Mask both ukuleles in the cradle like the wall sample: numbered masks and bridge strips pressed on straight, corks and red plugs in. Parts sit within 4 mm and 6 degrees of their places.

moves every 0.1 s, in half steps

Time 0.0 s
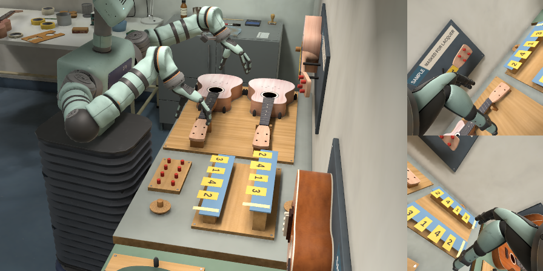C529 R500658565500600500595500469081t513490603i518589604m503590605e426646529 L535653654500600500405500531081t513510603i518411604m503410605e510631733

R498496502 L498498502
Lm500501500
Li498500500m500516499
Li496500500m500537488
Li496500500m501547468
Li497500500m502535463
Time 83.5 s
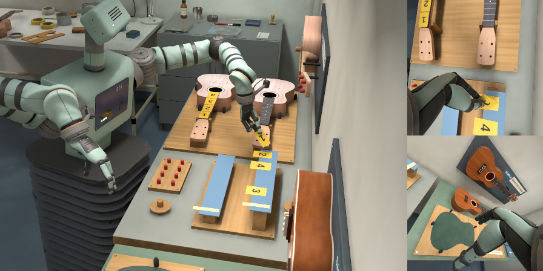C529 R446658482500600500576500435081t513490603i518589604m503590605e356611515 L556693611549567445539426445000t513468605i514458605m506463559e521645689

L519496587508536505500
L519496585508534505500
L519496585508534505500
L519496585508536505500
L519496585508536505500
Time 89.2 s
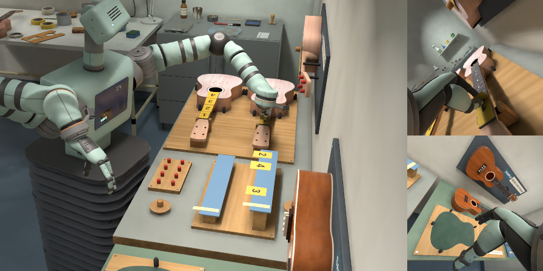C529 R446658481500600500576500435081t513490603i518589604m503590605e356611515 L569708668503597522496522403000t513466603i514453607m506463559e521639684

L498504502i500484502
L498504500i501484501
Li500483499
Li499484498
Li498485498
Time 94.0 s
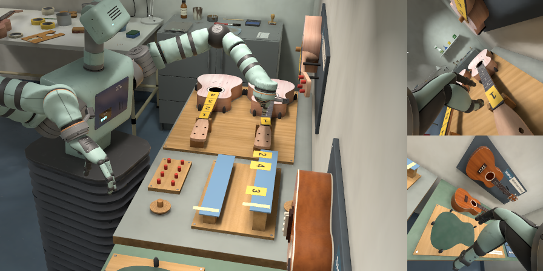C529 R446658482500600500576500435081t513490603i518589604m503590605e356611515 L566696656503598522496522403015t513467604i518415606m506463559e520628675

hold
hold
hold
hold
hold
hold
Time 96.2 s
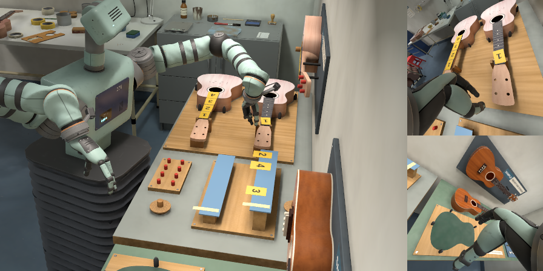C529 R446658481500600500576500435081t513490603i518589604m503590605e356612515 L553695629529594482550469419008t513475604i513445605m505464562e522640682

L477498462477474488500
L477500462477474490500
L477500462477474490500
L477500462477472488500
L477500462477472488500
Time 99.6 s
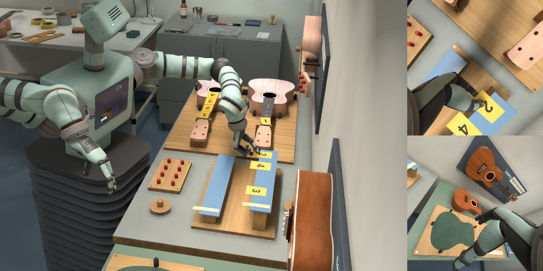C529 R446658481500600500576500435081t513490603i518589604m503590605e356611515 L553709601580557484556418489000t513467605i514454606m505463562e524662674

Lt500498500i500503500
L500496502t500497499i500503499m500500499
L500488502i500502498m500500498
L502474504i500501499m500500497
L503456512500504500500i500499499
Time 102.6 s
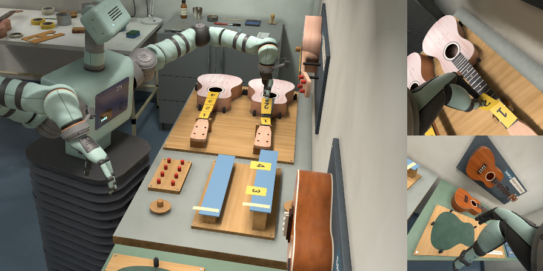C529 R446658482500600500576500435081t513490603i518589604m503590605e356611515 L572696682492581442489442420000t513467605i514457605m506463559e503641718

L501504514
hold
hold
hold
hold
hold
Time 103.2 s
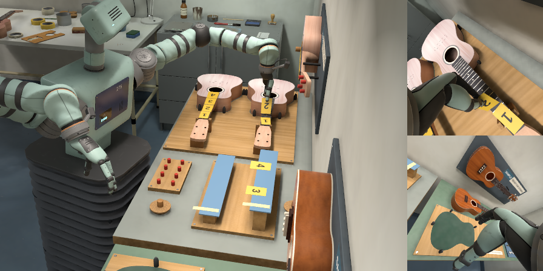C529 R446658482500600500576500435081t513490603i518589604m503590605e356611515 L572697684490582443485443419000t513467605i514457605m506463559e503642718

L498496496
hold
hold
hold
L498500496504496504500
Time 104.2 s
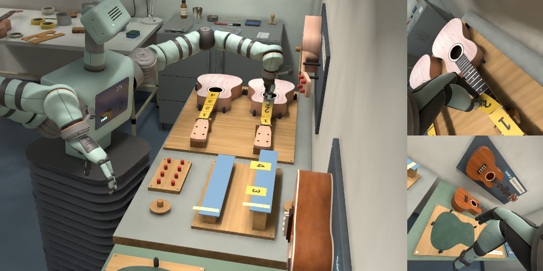C529 R446658482500600500576500435081t513490603i518589604m503590605e356611515 L573701683490589456497456410000t513467605i514457606m506463559e508643712

L499520510530498494500
L497516506534500493500
L498512498536500493500
L498510494536500493500
L497508492536500495500
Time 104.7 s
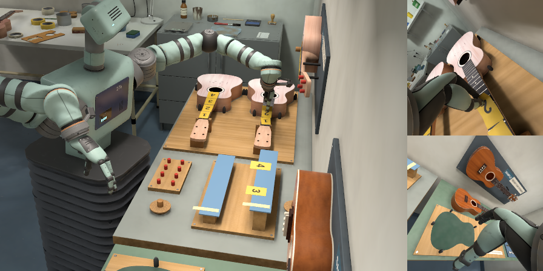C529 R446658482500600500576500435081t513490603i518589604m503590605e356611515 L573706684496599486495486401000t513467605i514456606m506463559e512644707

L498510494536500495500
L496510494536500493500
L496506494534500493500e522490456
L498506494528500496500
L498506498520500498500
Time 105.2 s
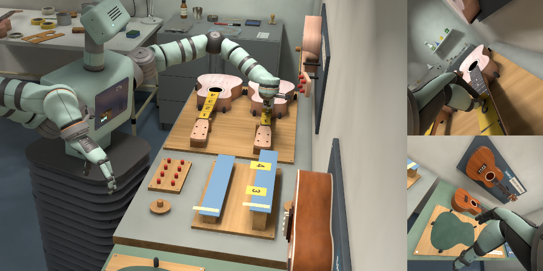C529 R446658481500600500576500435081t513490603i518589604m503590605e356611515 L573708683502599517496517402000t513466605i514456606m506463559e517643697

L498506500510500499500
hold
hold
Li500501499
Lt500501500i500499500
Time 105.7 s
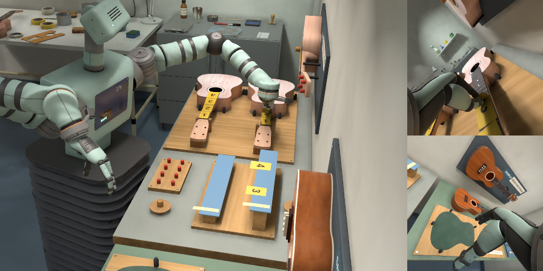C529 R446658481500600500576500435081t513490603i518589604m503590605e356611515 L573708683503598522496522403000t513466604i514456606m506463559e518643695

Lt499500500
Lt500499500i499498501
Li500498501
Li500497501
Li500497501
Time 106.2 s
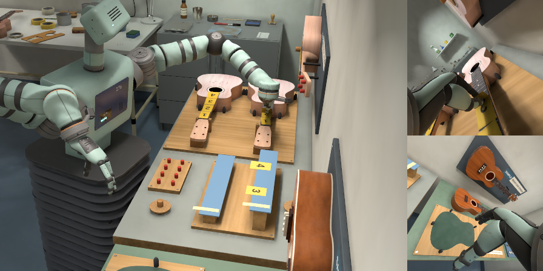C529 R446658481500600500576500435081t513490603i518589604m503590605e356611515 L573708683503598522496522403000t513465604i514454606m506463559e518643695

hold
Lt500501500
Li500497501
hold
Li500497500
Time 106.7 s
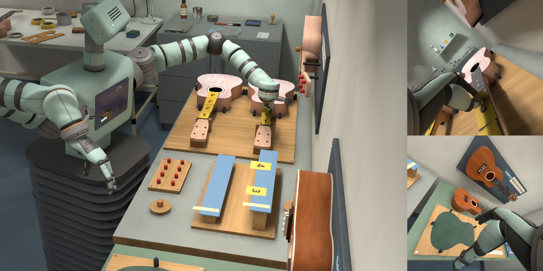C529 R446658481500600500576500435081t513490603i518589604m503590605e356611515 L573708683503598522496522403000t513465604i514452607m506463559e518643695

hold
Li500497500
L498502506
Li499480501
L498502502i499480501
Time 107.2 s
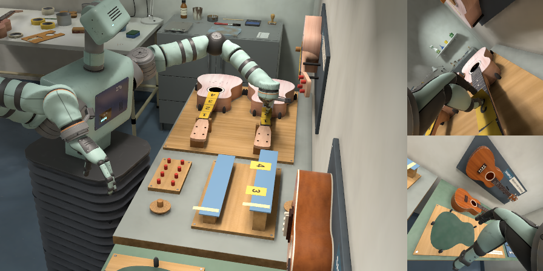C529 R446658481500600500576500435081t513490603i518589604m503590605e356611515 L573708683503598522496522402000t513465604i514444607m506463559e518643695

Li499480500e503496492
L498504500i499487499
Li499490498
Li500493499e503496492
Li500496499
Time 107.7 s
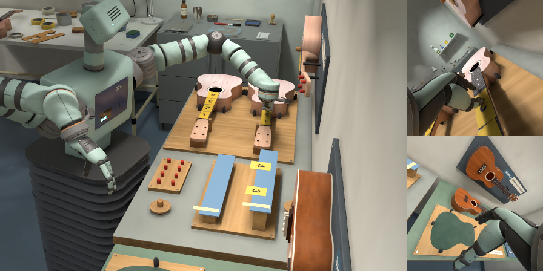C529 R446658481500600500576500435081t513490603i518589604m503590605e356611515 L573709683503598522496522403008t513463603i512422607m506463559e518641694

hold
hold
hold
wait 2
L499494508
L499488514
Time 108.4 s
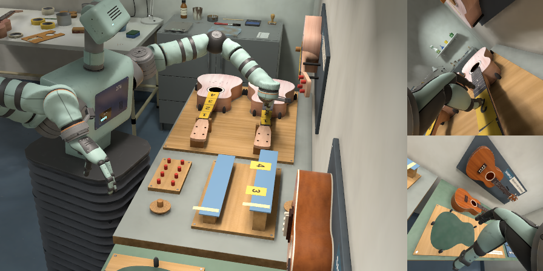C529 R446658481500600500576500435081t513490603i518589604m503590605e356611515 L573708683502598522496522402011t513464604i512419606m506463559e518640694

L500488524i501498500e495488508
L501492532i503497500e493488511
L498502524i504497500
L499512508
L502510498i502499500
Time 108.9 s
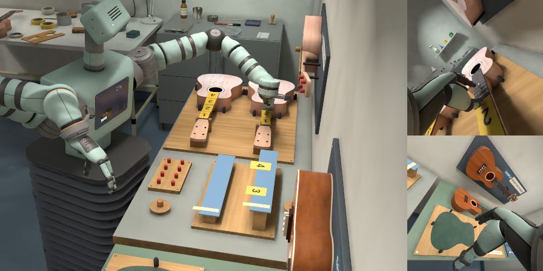C529 R446658482500600500576500435081t513490603i518589604m503590605e356611515 L573708688502598521496521402012t513464604i516416606m506463559e517639696

L506504496
L511502489
L514502481
L507502467t501503501
L496500456
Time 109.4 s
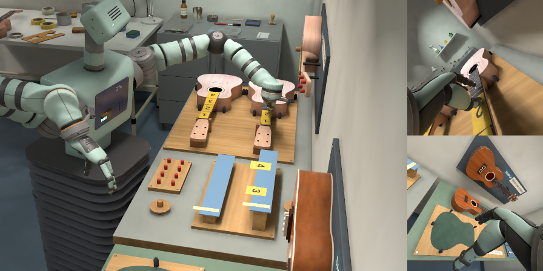C529 R446658482500600500576500435081t513490603i518589604m503590605e356611515 L576709684502598521496521402009t513461603i517415606m506463559e519640692

L492500454
L489500461
L480500476
L473498490e496484500
L476488506
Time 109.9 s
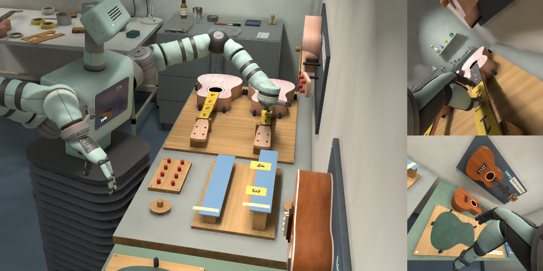C529 R446658481500600500576500435081t513490603i518589604m503590605e356611515 L571708676503598521495522402011t514463603i517415606m506463559e520639688

L486480521
L490484553
L492496575
L495508559i501500500
L498516528
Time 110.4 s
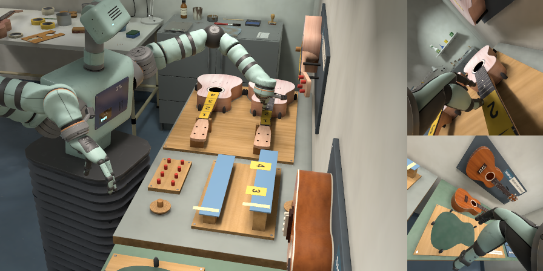C529 R446658482500600500576500435081t513490603i518589604m503590605e356611515 L570707688502598521496521402013t513465604i517415606m506463559e516636697

L500510502
L497504486
L493502468
L492500452
L492500447
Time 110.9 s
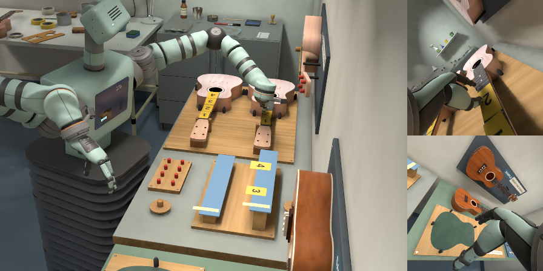C529 R446658482500600500576500435081t513490603i518589604m503590605e356611515 L569709683502598521496521402009t514461603i518415606m506463559e517637694

L490498451
L493486468
L497470486
L501450486
L504436478
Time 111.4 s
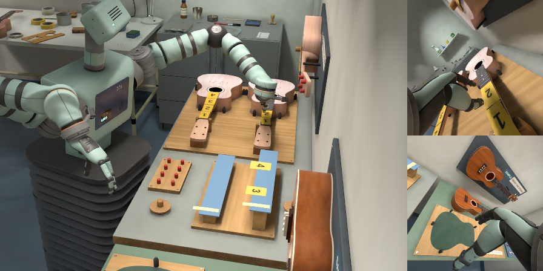C529 R446658482500600500576500435081t513490603i518589604m503590605e356611515 L568701674502598521496521402013t513465604i518415606m506463559e518633689

L504446476
L502464480
L501480490
hold
hold
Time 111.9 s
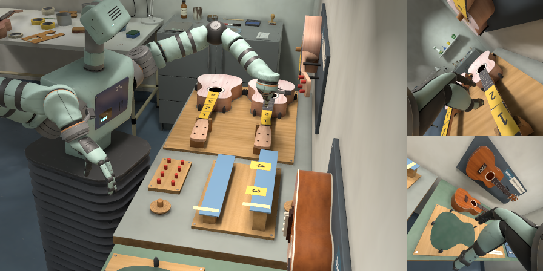C529 R446658481500600500576500435081t513490603i518589604m503590605e356611515 L569695670502598521496521402013t513465604i518415606m506463559e518629686

hold
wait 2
L500498502
hold
L498498502
hold
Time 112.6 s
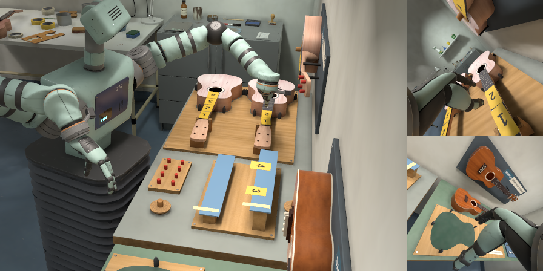C529 R446658482500600500576500435081t513490603i518589604m503590605e356611515 L569695671502598521496521402013t513465604i518415606m506463559e518629686

hold
L495496490498496498500t500511501i495502500m500500504
L490496477494492498500t500513501i495508500
L482498455488486497500t500511500i496511499
L477498434482480495500i499510499
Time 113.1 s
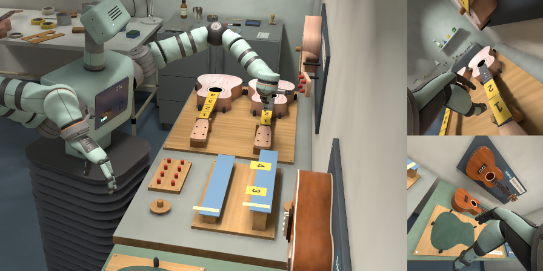C529 R446658482500600500576500435081t513490603i518589604m503590605e356611515 L567695663503599515504515401020t513477605i513425605m505463562e519629684

L474498422479476494500i500510500
L471498418477472494500i500512500e512522477
L469498418475472494500i500512500
L469498418475472494500i500503500
L471496416477472494500t501490498i501507499m500500499
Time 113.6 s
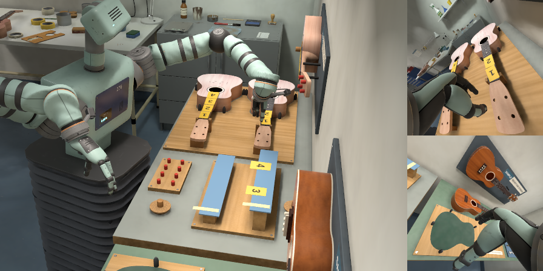C529 R446658481500600500576500435081t513490603i518589604m503590605e356611515 L559695639508600495529493405015t513478604i513438605m505463562e521634678

L471498416478474496500t500501500i500502500m499500500
L469498416475474494500t500496499i500507499
L469498416475472494500t501485495i502518495m500500498
L471500416477472492500t500501500i500501500m501500500
L469500414479474490500t500507501i499496501m500500501
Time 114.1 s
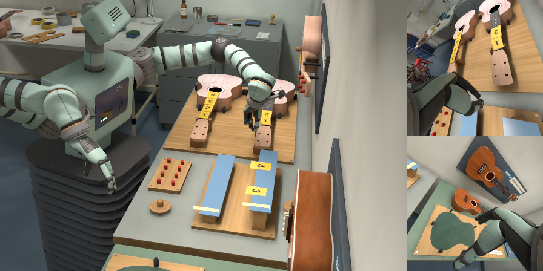C529 R446658481500600500576500435081t513490603i518589604m503590605e356611515 L552695615518596478551472419001t514469602i514449604m505464561e524641670

L469498414479474488500t499511503
L469498414481474484500e505542459
L467500414482474481500e502542454
L467500414484472481500t500501500e498536448
L469498416484472481500e495532442
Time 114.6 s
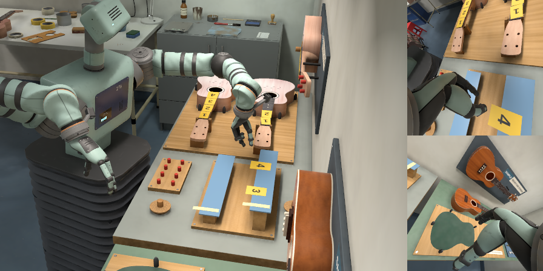C529 R446658481500600500576500435081t513490603i518589604m503590605e356611515 L544695590539587471563451440012t513478604i513443605m505463563e524651658

L469498414484472481500
L469500414484474481500
L469500414484474481500
L469500414484474481500
L469500416484474481500e476504432
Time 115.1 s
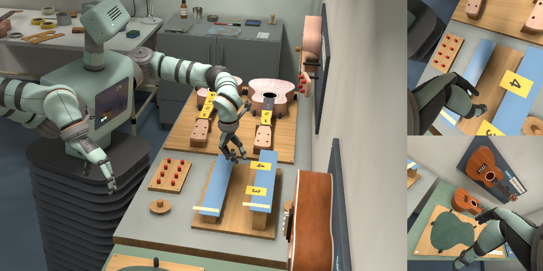C529 R446658481500600500576500435081t513490603i518589604m503590605e356611515 L536696566561575472566433464012t513478604i513443605m505463563e520657640

L474508422484472481500e473498434
L482522427486474479500e469498436
L495540442488476479500e469504444
L505552459492478481500e472512454
L508544475495484484500e479512466
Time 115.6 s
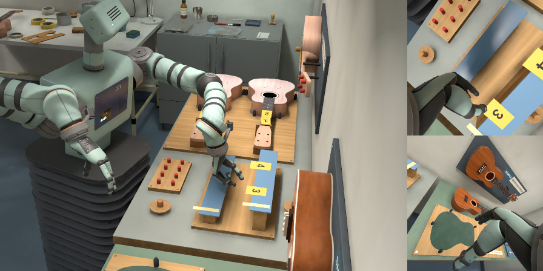C529 R446658481500600500576500435081t513490603i518589604m503590605e356611515 L534705549578560482558420486012t513478604i513443605m505463563e512657624

L507528487495490490500e486510479
L506512496
L502502502500498498500
hold
L498496504
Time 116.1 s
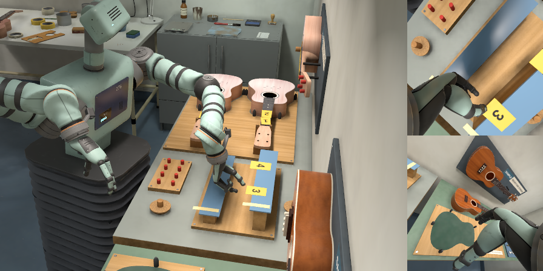C529 R446658481500600500576500435081t513490603i518589604m503590605e356611515 L535708548581557485556418489012t513478604i513443605m505463563e510658621

Lt500497500i500501500
L506498502t500495500i500503500
L516500501
L524502500t500496500i500503500
L528502500t500496500i500504500
